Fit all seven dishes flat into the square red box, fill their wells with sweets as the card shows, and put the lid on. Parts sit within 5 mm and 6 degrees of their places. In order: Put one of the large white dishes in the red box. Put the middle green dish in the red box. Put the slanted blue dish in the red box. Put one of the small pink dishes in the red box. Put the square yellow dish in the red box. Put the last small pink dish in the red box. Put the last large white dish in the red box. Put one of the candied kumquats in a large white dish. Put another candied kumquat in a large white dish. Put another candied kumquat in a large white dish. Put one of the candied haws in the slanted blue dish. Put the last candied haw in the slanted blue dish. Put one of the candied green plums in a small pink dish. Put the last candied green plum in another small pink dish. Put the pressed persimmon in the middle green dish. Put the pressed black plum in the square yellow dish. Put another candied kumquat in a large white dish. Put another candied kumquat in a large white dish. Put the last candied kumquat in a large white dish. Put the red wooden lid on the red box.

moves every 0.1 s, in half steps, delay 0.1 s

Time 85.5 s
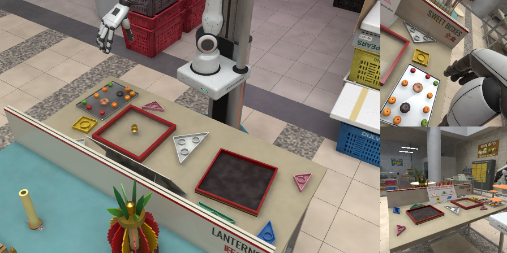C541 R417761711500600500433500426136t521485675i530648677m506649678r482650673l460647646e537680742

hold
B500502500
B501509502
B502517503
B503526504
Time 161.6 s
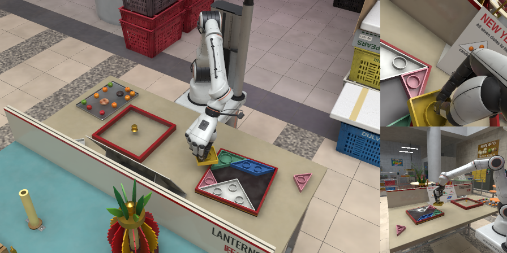C541 R525811561500600503442502418000t521557676i524574677m509564589r485561579l469559572e529718690

R587538459498486498500
R566512469498490498500
R540480481498494498500
R516496492
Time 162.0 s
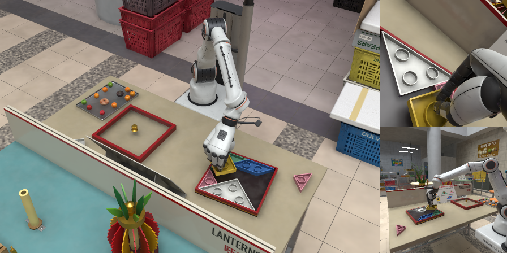C541 R542814553500600503450502414000t522557676i524574677m509564589r485561579l469559572e534722681

R504536498
R500538502
R498512502
hold
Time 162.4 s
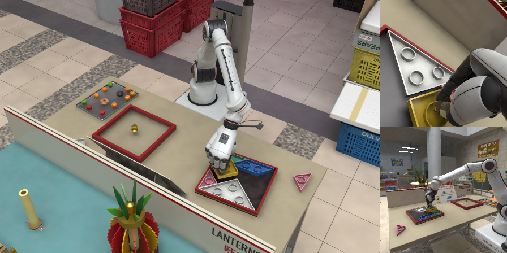C541 R544819553500600503450502413000t522557676i524574677m509564589r485561579l469559572e534723679

hold
hold
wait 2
R498498504
hold
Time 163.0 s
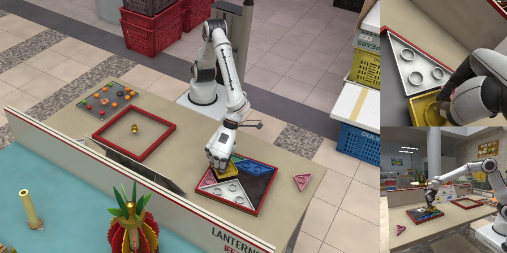C541 R544819553500600502450502413000t522557676i524574677m509564589r485561579l469559572e534723679

R498496502
hold
hold
R500498494506498500500
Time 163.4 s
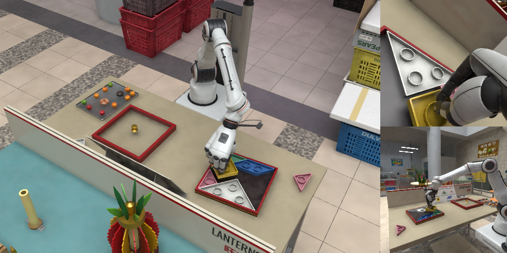C541 R543819553500600502450502413000t522557676i524574677m509564589r485561579l469559572e534722679

R500500486512496502500
R498500482514496502500
R498500486512498502500
R500502490510498502500
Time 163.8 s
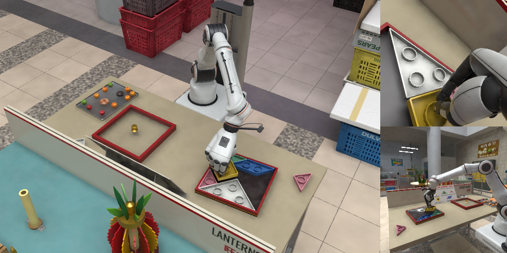C541 R543819550499599511452509413000t522557676i524574677m509564589r485561579l469559572e535725674

R502506496506498502500
R500510500502500502500
R498510502
R500506500500500500500
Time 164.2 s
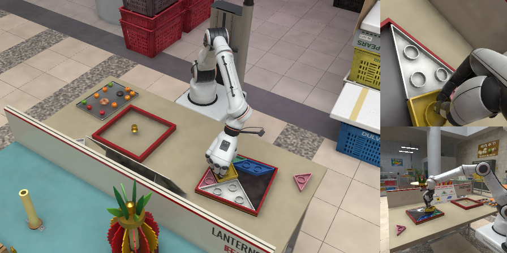C541 R543821549497599515452512413000t522557676i524574677m509564589r485561579l469559572e536728669

R498500498
R498500500492500498500
R498504506484500494500
R498508510480500492500
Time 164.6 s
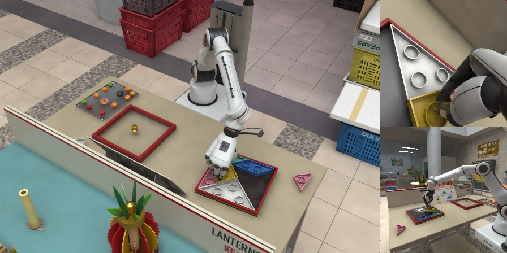C541 R543823548498599511453509412000t521557676i524574677m509564589r485561579l469559572e536728669

R496510510482500494500
R496510508
R498508506
R498506502
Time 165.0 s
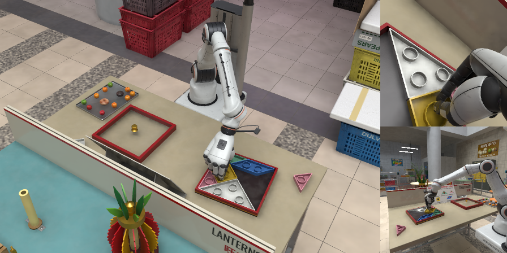C541 R543825549502600501453502412000t521557676i524574677m509564589r485561579l469559572e534724675

R498504502
hold
hold
hold
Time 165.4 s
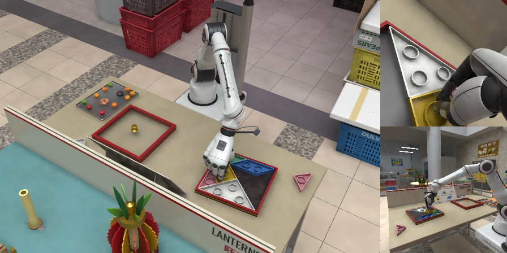C541 R543826549502600502453502412000t521557676i524574677m509564589r485561579l469559572e534724675

Rt500506498i501494498
Rt500499500i500499500
Ri500501500
Rt500499500
hold
R500496502
R500490502
R500482502
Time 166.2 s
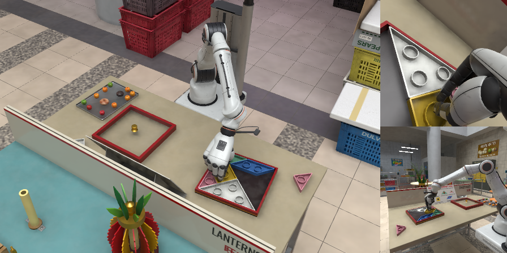C541 R543826549502600502453502412000t521555676i524575677m509564589r485561579l469559572e534724675

R500468504
R502458502i499502500m500498504r501498505l500498505
R514460500t500499500i499503500m500499505
R532470502i499504501m500499510r501498509l500498508
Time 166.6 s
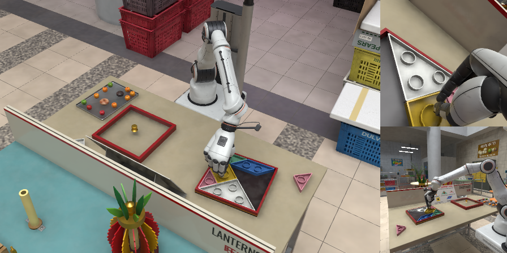C541 R543819549502600501453502412000t521555676i523576677m509563592r486559582l469558575e534724677

R560484501500498500500m500500507r500498507
R586494499498496500500r499499507l501501504
R606500498500494502500m500500503r499500503l501500502
R614498498500494502500m500500503r500500503l501500502
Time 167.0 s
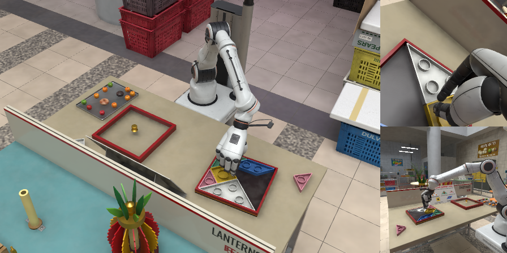C541 R558817549502600501455502411000t521554676i523580678m509563600r486557592l469557582e538724676

R616498498500494500500m499500503
R620498498498494500500m499500503l500499501
R618498498498494500500l500499501
R618498498m500500502
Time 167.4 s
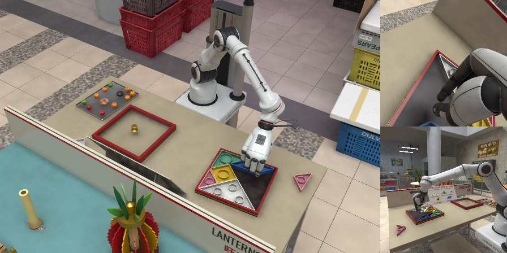C541 R584816548500600501458500409000t521554676i523580678m508562604r486557594l469556584e547729672

R618498498500494498500
R618500498500494498500l501500501
R606502498498494500500
R596502499
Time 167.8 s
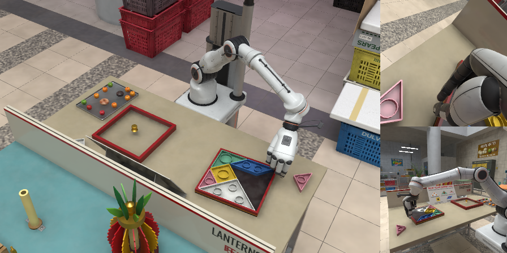C541 R610817548500600501462501408000t521554676i523580678m509562605r486557594l470556584e559737666

R570498499498496498500
R544498501
R518508500500498498500
R504520500
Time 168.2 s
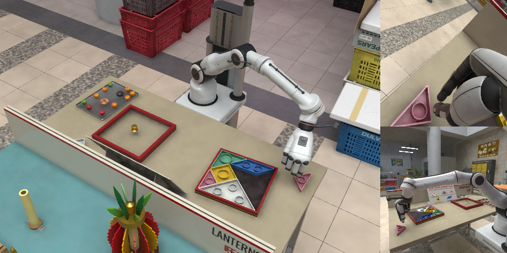C541 R624817548499600500464500407000t521554676i523580678m509562605r486557594l470556585e568745663

R498518502
hold
R498496502
hold
